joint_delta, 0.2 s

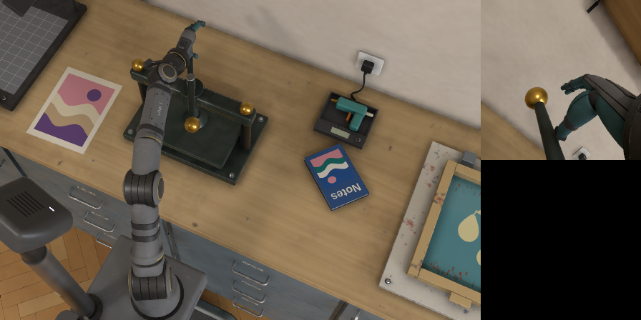R joints -29 34 -12 60 -48 22 58, 708 192 1183, 60 -1 -80, 80 1 60, 77, tips -6 -1 102, 18 89 104, 3 90 105. Torso joints 537. Camera -241 -387 2645, 40 18 -90, 42 -91 1

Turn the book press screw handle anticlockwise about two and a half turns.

R346324437749392476616501t520499504i500500500m500500500
